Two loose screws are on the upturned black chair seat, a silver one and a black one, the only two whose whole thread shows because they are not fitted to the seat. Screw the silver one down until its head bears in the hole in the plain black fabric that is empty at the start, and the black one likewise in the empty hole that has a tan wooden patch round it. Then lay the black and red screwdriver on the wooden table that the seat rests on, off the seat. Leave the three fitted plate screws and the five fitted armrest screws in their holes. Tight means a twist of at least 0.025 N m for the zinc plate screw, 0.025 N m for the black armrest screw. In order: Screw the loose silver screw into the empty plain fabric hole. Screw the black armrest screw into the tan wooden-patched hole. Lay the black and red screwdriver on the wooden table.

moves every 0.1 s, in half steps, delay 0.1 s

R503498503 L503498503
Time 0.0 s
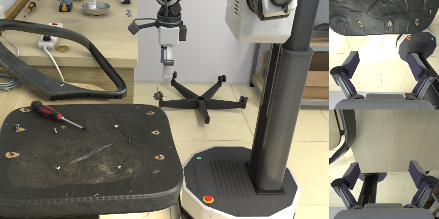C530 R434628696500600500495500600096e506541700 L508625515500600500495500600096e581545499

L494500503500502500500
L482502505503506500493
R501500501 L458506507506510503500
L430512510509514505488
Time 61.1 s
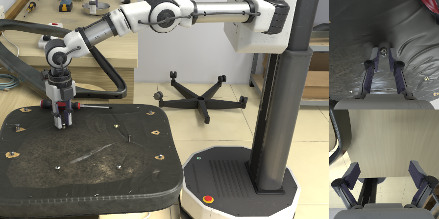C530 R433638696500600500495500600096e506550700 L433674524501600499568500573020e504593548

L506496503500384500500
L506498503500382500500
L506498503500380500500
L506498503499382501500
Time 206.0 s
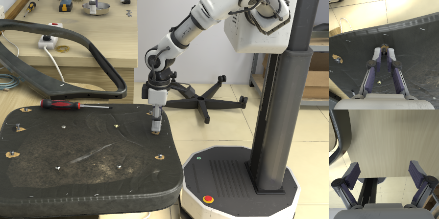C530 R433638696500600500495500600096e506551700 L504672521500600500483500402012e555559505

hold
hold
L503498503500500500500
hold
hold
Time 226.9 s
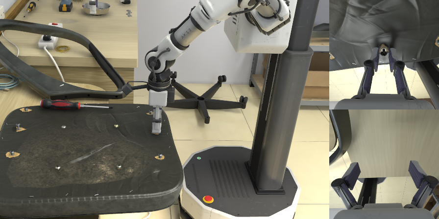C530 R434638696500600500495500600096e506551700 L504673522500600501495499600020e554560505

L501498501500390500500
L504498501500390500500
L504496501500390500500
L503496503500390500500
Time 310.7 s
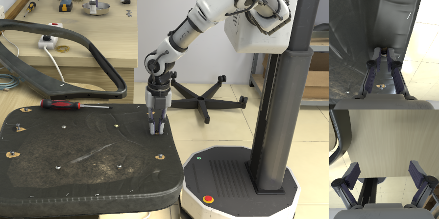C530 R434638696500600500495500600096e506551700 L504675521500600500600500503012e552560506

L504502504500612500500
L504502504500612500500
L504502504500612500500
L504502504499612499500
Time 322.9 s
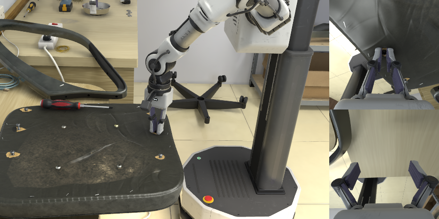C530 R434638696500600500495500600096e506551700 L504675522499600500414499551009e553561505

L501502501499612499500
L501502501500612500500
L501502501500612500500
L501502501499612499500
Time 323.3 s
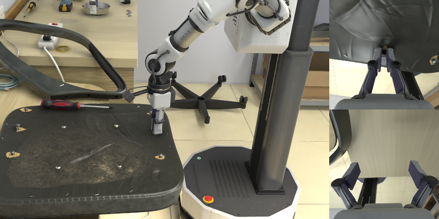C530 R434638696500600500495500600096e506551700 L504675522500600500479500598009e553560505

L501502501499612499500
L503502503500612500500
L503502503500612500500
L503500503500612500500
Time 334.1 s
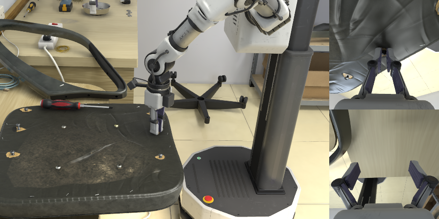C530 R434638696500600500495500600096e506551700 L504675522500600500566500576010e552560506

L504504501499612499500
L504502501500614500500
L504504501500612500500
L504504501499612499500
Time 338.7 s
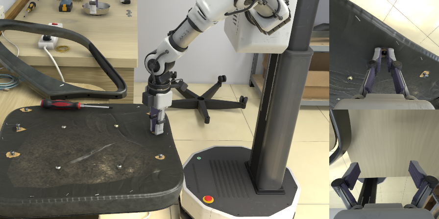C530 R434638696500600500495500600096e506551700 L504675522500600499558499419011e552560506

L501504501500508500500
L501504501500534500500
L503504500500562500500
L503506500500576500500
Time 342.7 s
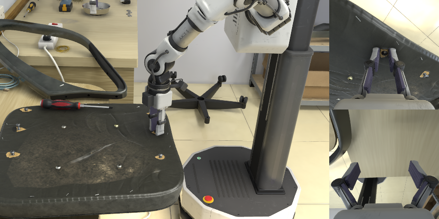C530 R434638696500600500495500600096e506551700 L504675522501600500558500419016e551560506

hold
L503504500500502500500
L501504501500524500500
L501504501500554500500
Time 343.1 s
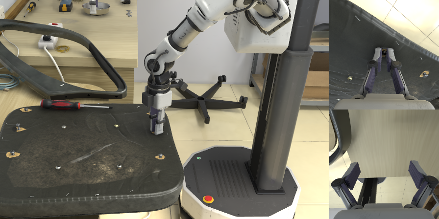C530 R434638696500600500495500600096e506551700 L504675522501600500556499417010e551560506

L501506501501570501500
L503506503501576501500
L503504503500576500500
L503504503500576500500
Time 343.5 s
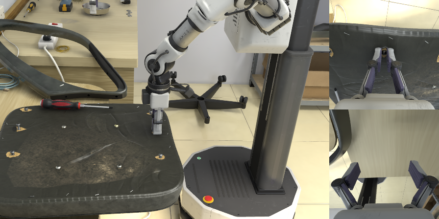C530 R434638696500600500495500600096e506551700 L504675522500600500509500400011e551560506

L503504503501554499500
L504504501501524499500
hold
hold
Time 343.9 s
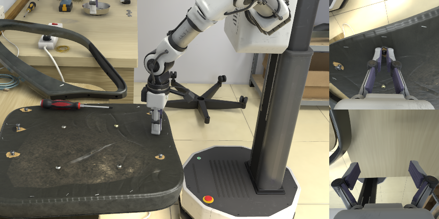C530 R434638696500600500495500600096e506551700 L504675522501600500479500402010e551560506

L503502503500502500512
L503498503
L503494503
L504488501
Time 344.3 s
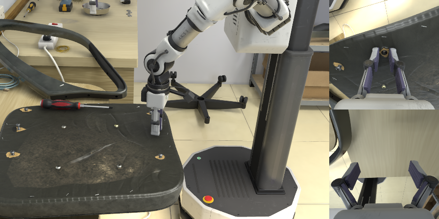C530 R434638696500600500495500600096e506551700 L504675522501600500478500402022e551560506

hold
L503494503
hold
hold
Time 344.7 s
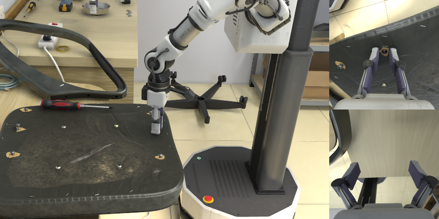C530 R434638696500600500495500600096e506551700 L504674522501600500478500402022e552560506

L503500500500462500497
L503504500500422500497
L503504500499408501500
L501504501499414501500
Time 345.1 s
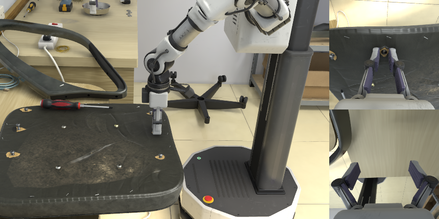C530 R434638696500600500495500600096e506551700 L504675522501600500515500401019e552560506

L503502503500446500500
hold
hold
hold
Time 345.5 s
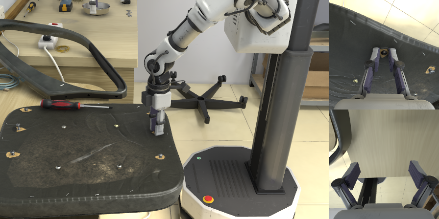C530 R434638696500600500495500600096e506551700 L504675522501600500546500411019e552560506

hold
L501502501
hold
L503504500
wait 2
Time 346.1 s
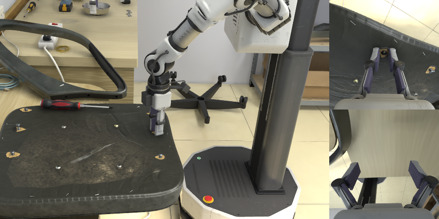C530 R434638696500600500495500600096e506551700 L504675522501600500545500411019e552560506

L501504501500500500491
hold
hold
L503504500500500500497
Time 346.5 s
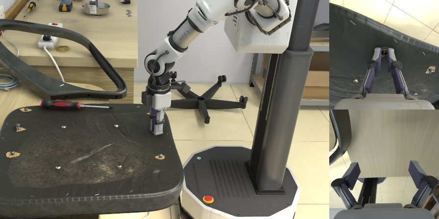C530 R434638696500600500495500600096e506551700 L504675522501600500546500411011e552560506

hold
hold
hold
hold
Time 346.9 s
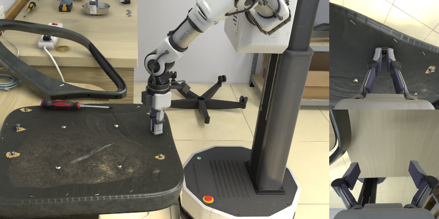C530 R434638696500600500495500600096e506551700 L504675522501600500546500411009e552560505

L503506503500504500500
L503504503500512500500
L504504501500518500500
L501498501500500500500
hold
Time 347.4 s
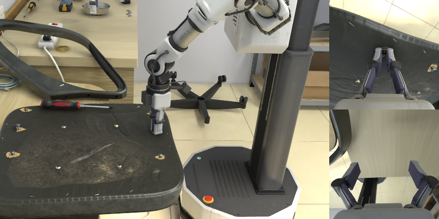C530 R434638696500600500495500600096e506551700 L504675522501600500539500408009e552560506

hold
hold
hold
L501498501
hold
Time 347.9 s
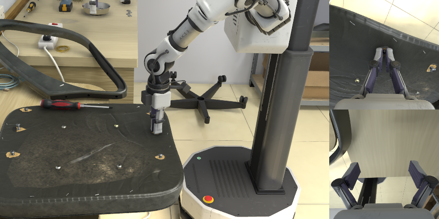C530 R434638696500600500495500600096e506551700 L504675522501600500543500410006e552560506

hold
hold
hold
L503498503500500500519
hold
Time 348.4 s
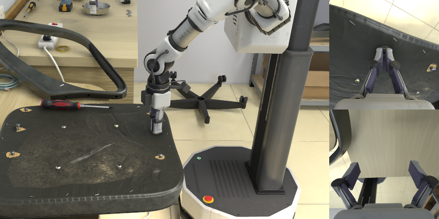C530 R434638696500600500495500600096e506551700 L504675522501600500542500409005e552560506

hold
hold
L503494500
L501488501
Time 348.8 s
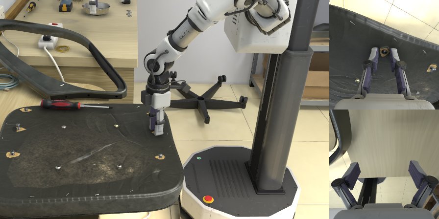C530 R434638696500600500495500600096e506551700 L504675522501600501542500409024e552560506

L496474504499492501500
L483456509500480503500
L466442515503460506504
L444436521506438508500
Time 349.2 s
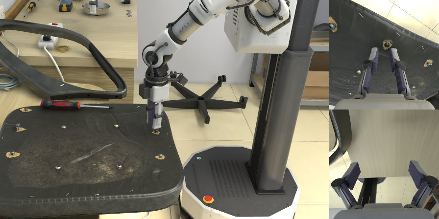C530 R434638696500600500495500600096e506551700 L501668523499600501552501415024e553557507

L427442527506422511510
L417454532509412511500
L412470532512406511509
L412488532513404512500
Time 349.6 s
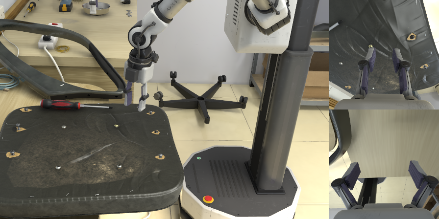C530 R434638696500600500495500600096e506551700 L484657529491600503591509459039e546547519

L412502532514404514509
L412510532516404512500
L407512536517404514500
L406510540519406515500
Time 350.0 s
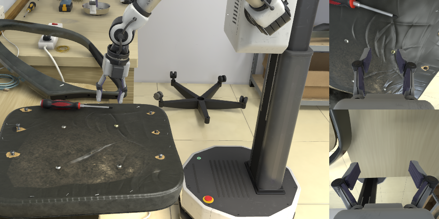C530 R434638696500600500495500600096e506551700 L464658536481598503594517531053e531546534

L408508542523408516500
L406506543526406516500
L408508542527410518500
L412510540529418519500
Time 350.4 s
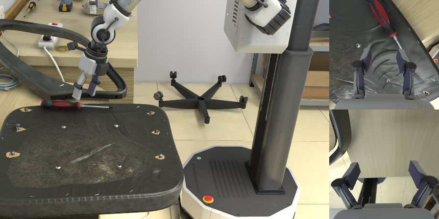C530 R434638696500600500495500600096e506550700 L444660545470595501549514586053e518551549

L426510534526432516500
L447506524520452511500
L471504513514472508500
L489502506506488506500
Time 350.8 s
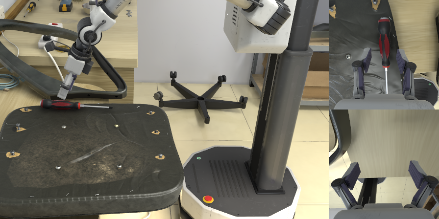C530 R433638696500600500495500600096e506550700 L429662551461592501506501600053e511559558

hold
L503498500
hold
hold
hold
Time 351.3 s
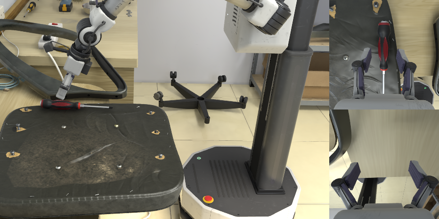C530 R434638696500600500495500600096e506550700 L428662552460592501504500600053e510560559

hold
L501498499
hold
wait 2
L504510501500498500500
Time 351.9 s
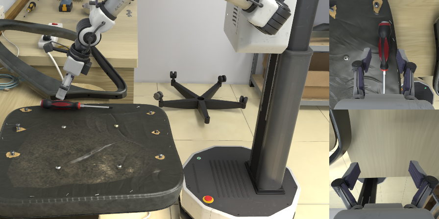C530 R434638696500600500495500600096e506550700 L428662551460592501504500600053e510560559

L506522503
L506534503501496501500
L504538501
L504536501499498501500
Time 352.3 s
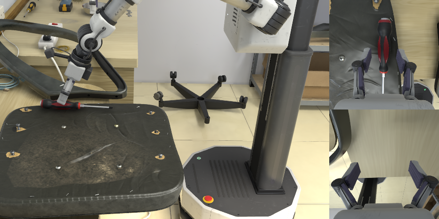C530 R434638696500600500495500600096e506550700 L429668552459591501501499600053e509563559

L503528503
L503516503
L503506500
hold
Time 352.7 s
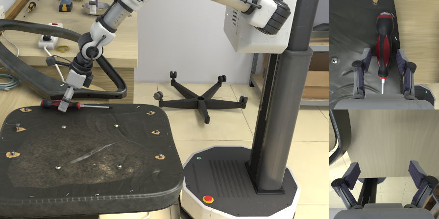C530 R433638696500600500495500600096e506550700 L429673552459591500501500600053e507567559

L503500500
hold
L501498501500500500462
hold
hold
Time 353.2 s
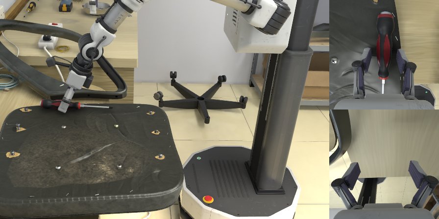C530 R434638696500600500495500600096e506550700 L429674552459591500501500600051e507568559

hold
hold
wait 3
L503486500
L501474501
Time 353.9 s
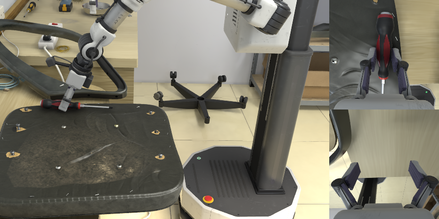C530 R434638696500600500495500600096e506550700 L429674552459591500501500600031e507568559

L495464514
L485460533
L470472557
L458486579
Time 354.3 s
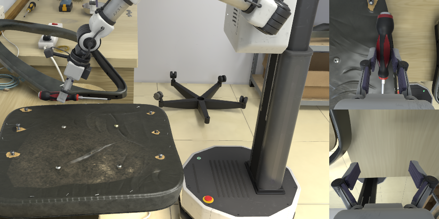C530 R434638696500600500495500600096e506550700 L426667556459591500501500600031e508564562

L453496587
L454502586501498501500
L463520570
L476542552
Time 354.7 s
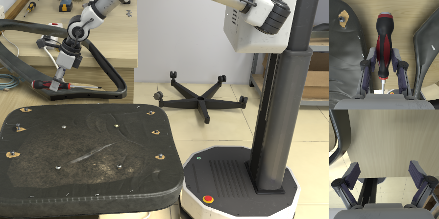C530 R433638696500600500495500600096e506550700 L416667574460592500500500600031e503569576

L489568526
L497584506
L501584499
L504570498
